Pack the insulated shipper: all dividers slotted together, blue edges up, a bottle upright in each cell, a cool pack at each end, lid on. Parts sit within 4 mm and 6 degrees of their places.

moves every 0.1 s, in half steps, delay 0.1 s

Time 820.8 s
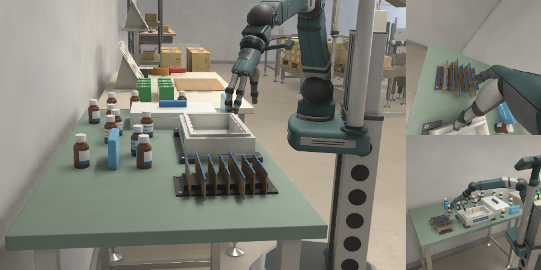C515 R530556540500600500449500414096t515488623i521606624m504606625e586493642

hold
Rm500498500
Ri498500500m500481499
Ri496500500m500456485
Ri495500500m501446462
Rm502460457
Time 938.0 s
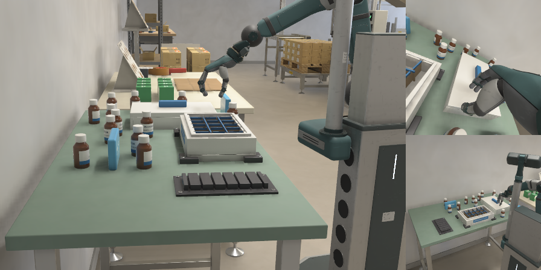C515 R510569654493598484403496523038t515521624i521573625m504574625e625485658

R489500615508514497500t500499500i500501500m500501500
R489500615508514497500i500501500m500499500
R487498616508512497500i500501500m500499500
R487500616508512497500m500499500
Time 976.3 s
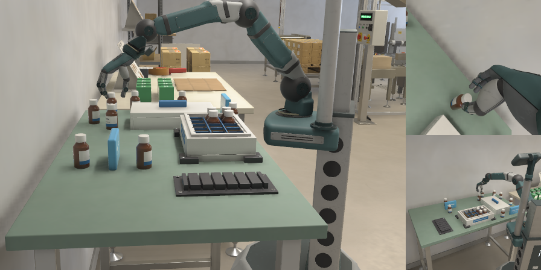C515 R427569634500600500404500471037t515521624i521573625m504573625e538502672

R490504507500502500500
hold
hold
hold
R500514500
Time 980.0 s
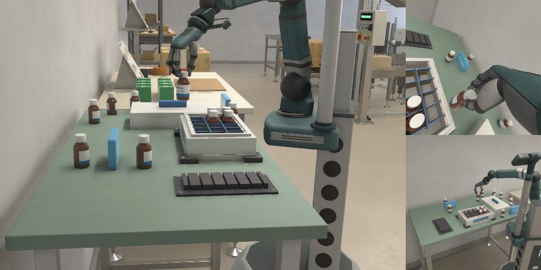C515 R492546601499600500425499434021t515528624i522564625m504564625e580484680

R598504445499478498500
R598510445501478497500
R595520447501478497500
R589530449499478498500
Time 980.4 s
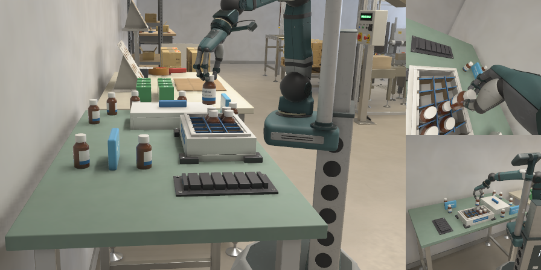C515 R510547592500600500435500424021t515528624i522564625m504564625e584484682

R566538462499484498500
R541542478499490498500
R521528489
hold
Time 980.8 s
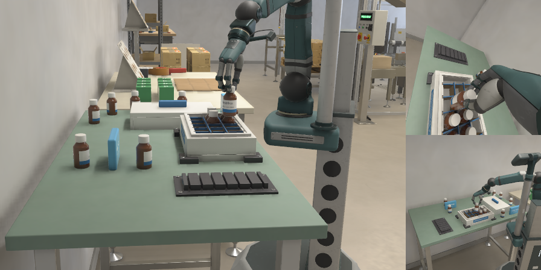C515 R523555585500600500444500417021t515528624i522564625m504564625e585484682

R503500498
hold
hold
R499514498500498500500
R499526498501498502500
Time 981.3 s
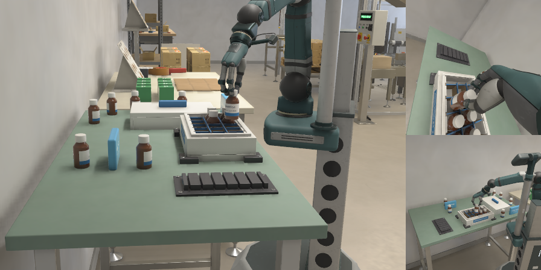C515 R524556584500600500445500417021t515528624i522564625m504564625e585484682

R499526498
R500520500
R501516502
R501518502
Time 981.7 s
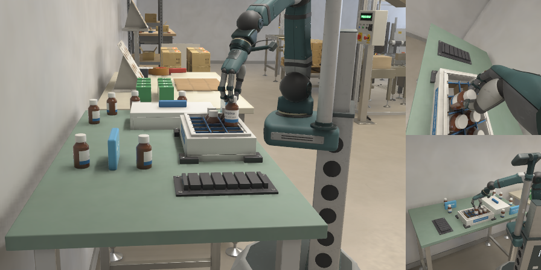C515 R524561584500600500445500416021t515528624i522564625m504564625e584484680

R500530500
R500542500
R500544500
R500538500
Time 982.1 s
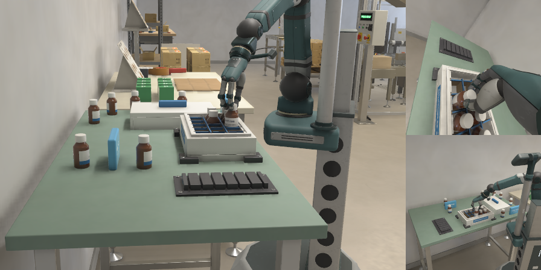C515 R524568584500600500445500416021t515528624i522564625m504564625e583484679

R500524500
R500514500t501509498i499494499
Rt500503500i500498500m500499500
Rt500499500i500501500m500501500
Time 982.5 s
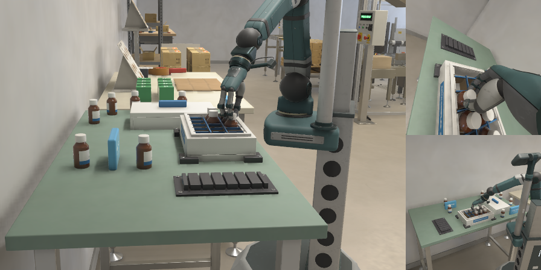C515 R524574583500600500445500416021t515528624i522564625m504564625e581484677

Rt500497500i500503500m500503500
Rt500496500i500504500m500504500
hold
Rt500499500i500502500m500503500
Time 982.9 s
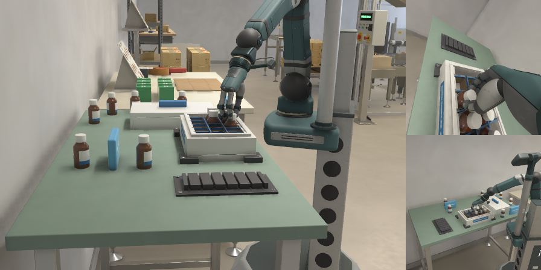C515 R524574583500600500445500416027t515525624i522567626m504567625e581484677

hold
hold
hold
R497476507t500497500i499504500m500503500
R493456519500504500500
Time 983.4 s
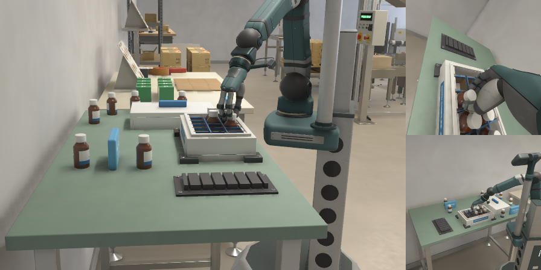C515 R524573584500600500445500416031t515524624i522569626m504570625e581484677

R484464551500510500500
R473484582500518500500
R466494598500522500500
R463498603500524500500
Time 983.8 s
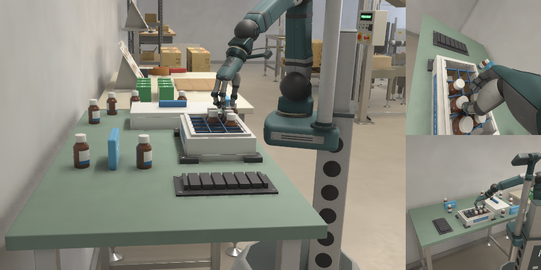C515 R519567599500600499436499423037t515521624i521573626m504572625e588483687

R460500603500524500500
R460502603503526501500
R461502605502526499500
R460502607503528501500
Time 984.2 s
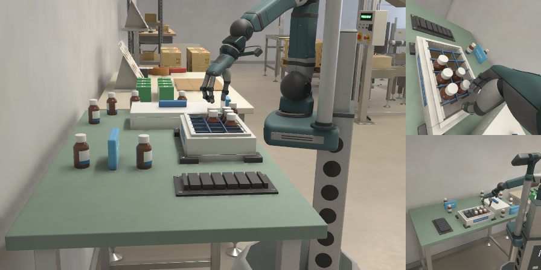C515 R512567620500600499423499437037t515521624i521573626m504572625e596484694

R459502608503530501500
R459502608503530501500
R460502607501532502500
R461502609501532502500
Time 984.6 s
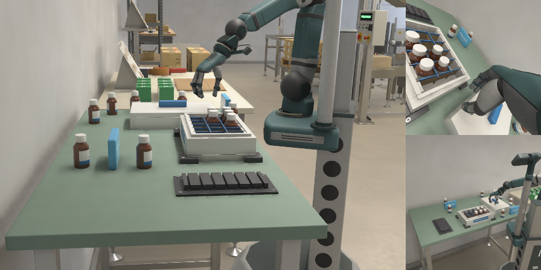C515 R505567638500600499412500453037t515521624i521573626m504572625e601484696

R460502610503532501500
R460502610502532499500
R460502610502532499500
R461502612503532501500
